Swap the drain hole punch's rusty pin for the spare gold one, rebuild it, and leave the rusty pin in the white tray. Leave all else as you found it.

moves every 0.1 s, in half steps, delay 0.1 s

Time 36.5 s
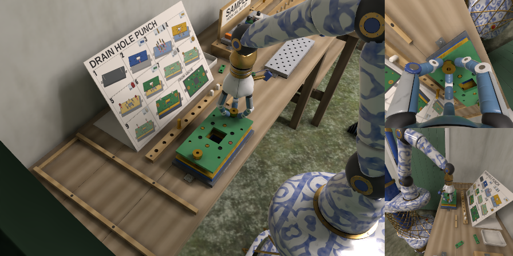C548 R537676425500600500472500404027t500478646i520510647m482511646e581568374

R500500500500608500500i501501500m498501500
R499498499500608500500i500501500m498500500
R500498500500606500500
R500500500500608500500t500499500
R500500500500608500500
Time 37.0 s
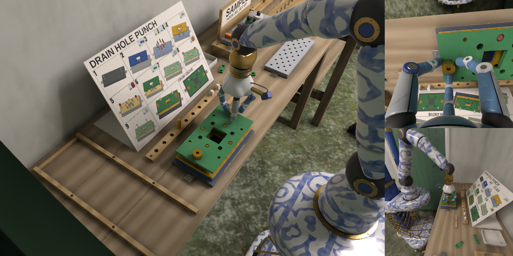C548 R537676425500600500403500475032t500476646i521512647m479512646e579568372

R500500500500608500500
R500500500500606500500
R500500500500606500500
R500500500500606500500
R500500500501608501500
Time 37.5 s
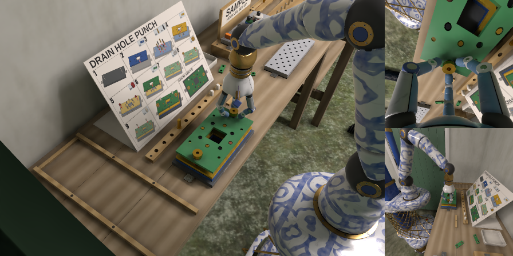C548 R537676425500600500429500570033t500475646i521512647m479512647e576569370

R500500500501608501500e484502485
R500498500500608500500
R500498500500608500500
R501500501500608500500
R500500500500606500500
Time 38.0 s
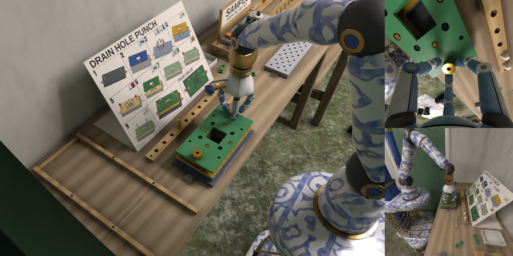C548 R536676425500600500524500597033t500475646i521512647m479512647e572569366

R500500500500606500500
R500500500500606500500
R500500500500608500500
R500500500500608500500
R500500500500606500500
